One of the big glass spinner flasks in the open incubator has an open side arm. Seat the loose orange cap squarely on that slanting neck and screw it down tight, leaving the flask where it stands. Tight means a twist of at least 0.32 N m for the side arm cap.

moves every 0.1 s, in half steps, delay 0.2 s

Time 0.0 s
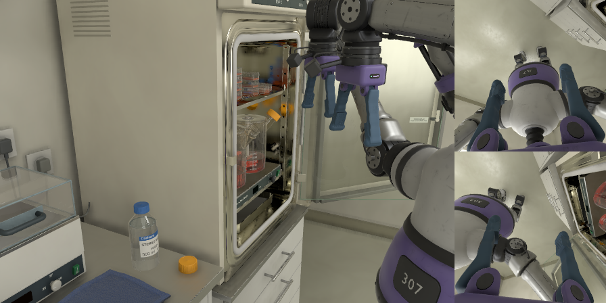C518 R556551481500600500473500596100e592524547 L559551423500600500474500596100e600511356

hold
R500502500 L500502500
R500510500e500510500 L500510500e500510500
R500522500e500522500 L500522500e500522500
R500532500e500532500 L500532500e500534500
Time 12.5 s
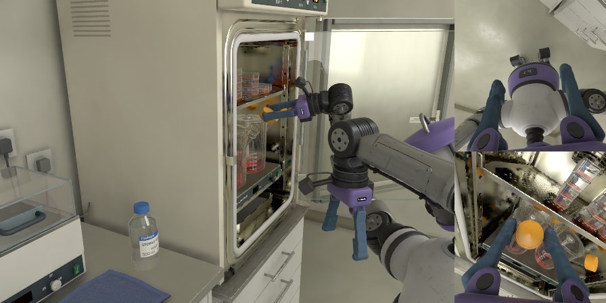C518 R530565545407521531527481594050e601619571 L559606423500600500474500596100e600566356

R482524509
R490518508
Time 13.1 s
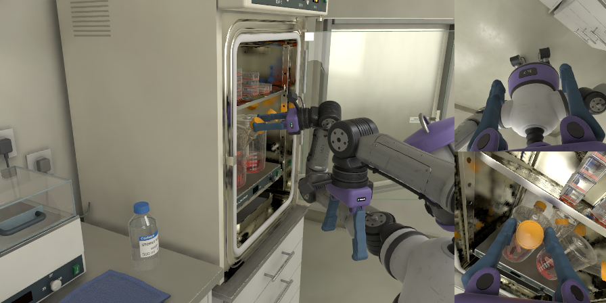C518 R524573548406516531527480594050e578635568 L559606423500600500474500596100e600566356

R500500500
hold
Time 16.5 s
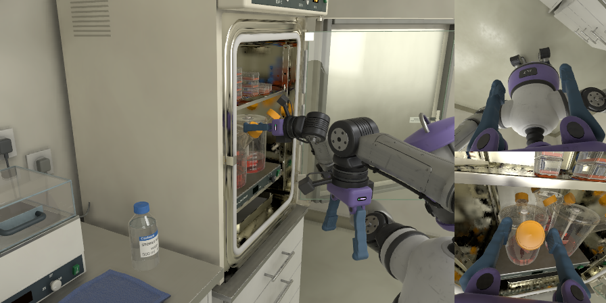C518 R521577551424515563565518574064e593620570 L559605423500600500474500596100e600566356

R500502502500480476500
R500502500501486482500
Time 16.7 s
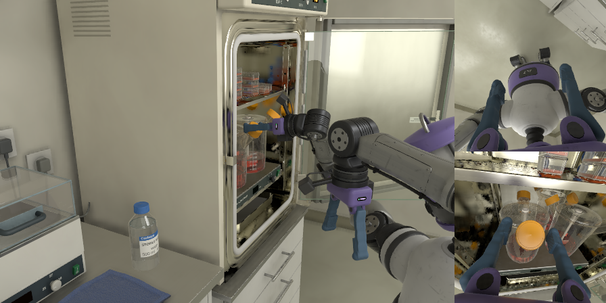C518 R521577551422521558561513578064e593620570 L559605423500600500474500596100e600566356

R498500498502490486500
R498500500500490488500
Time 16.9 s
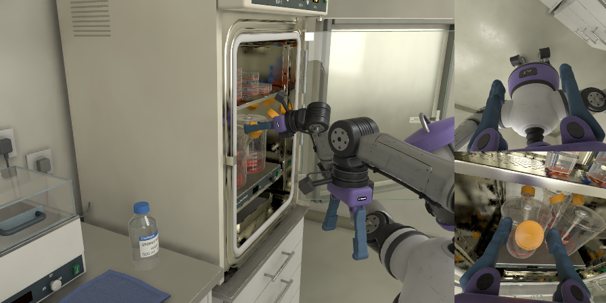C518 R521577551420528553557508582064e594619570 L559605423500600500474500596100e600566356

R500502500500490488500
R500502500502490486500
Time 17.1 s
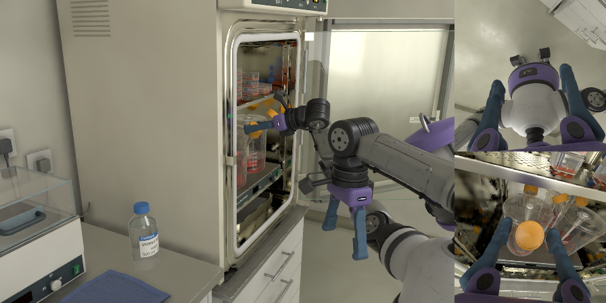C518 R521577551419531550554504584064e595618570 L559605423500600500474500596100e600566356

R498502500504486478500
R498504500504480466500
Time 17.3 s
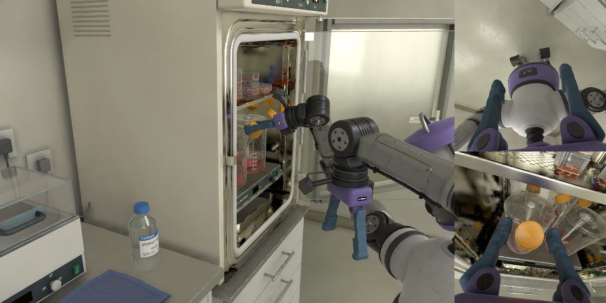C518 R521577551419535547551501586064e595618570 L559605423500600500474500596100e600566356

R500504500507476461500e535448486
R500504498509476461500e544436479
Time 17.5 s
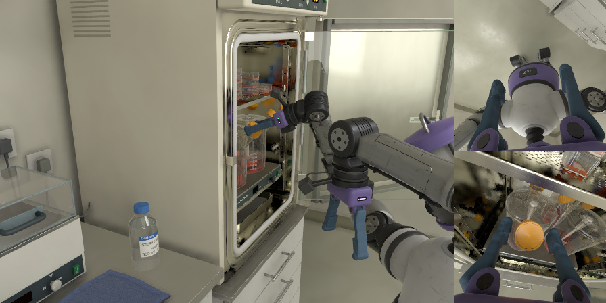C518 R521578551420542543545495589064e597615569 L559605423500600500474500596100e600566356

R500502498509478461500
R500504500511480459500
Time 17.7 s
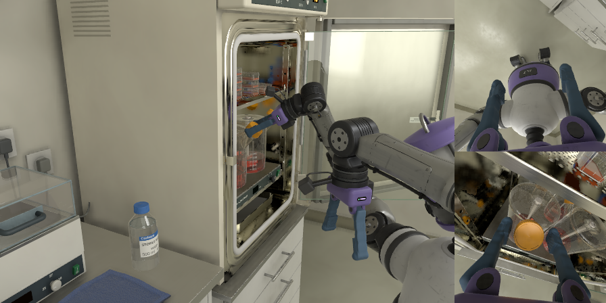C518 R521578551424553537535486593064e600610568 L559605423500600500474500596100e600566356

R500506500513482460500e512438468
R502504500513484462466
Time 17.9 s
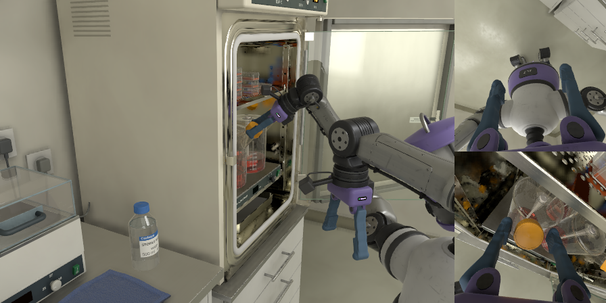C518 R521578551430563533525478594064e604603565 L559605423500600500474500596100e600566356

R504500501509490475500
R498500500496504511500
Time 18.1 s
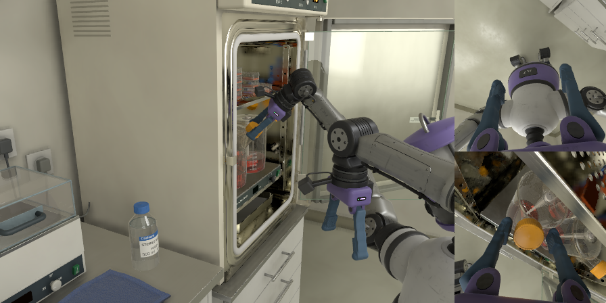C518 R521579551438572532515470594064e605596562 L559605423500600500474500596100e600566356

hold
hold
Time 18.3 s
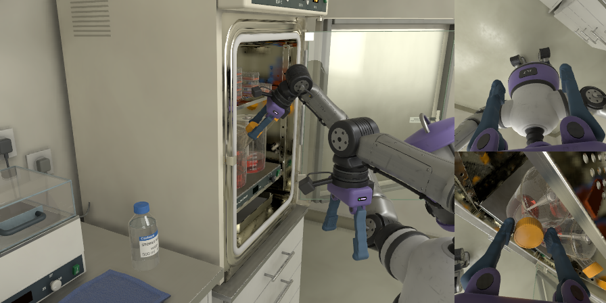C518 R521579550442575532511468594050e605592559 L559605423500600500474500596100e600566356

hold
hold
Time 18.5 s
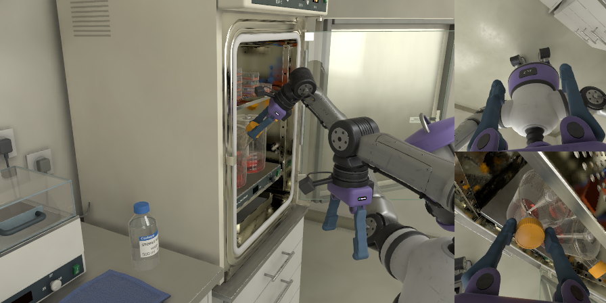C518 R521579551437571532515471594050e606595561 L560605424500600500474500596100e600566356

R498500502493510503500
R498500502485520503500
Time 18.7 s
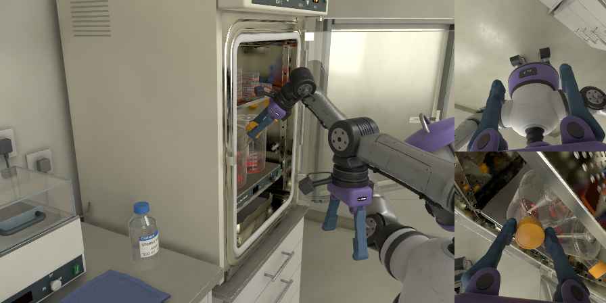C518 R521579550437571532515471594050e606595561 L559605423500600500474500596100e600566356

R498502500479526504500
R500502500477528506500e513478486
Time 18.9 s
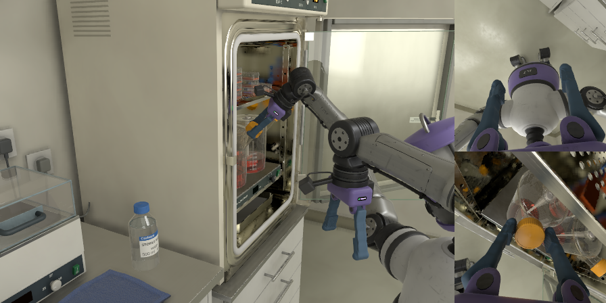C518 R521579550438572532520475595050e606595561 L559605423500600500474500596100e600566356

R500502502477528506500
R498500502476528508500
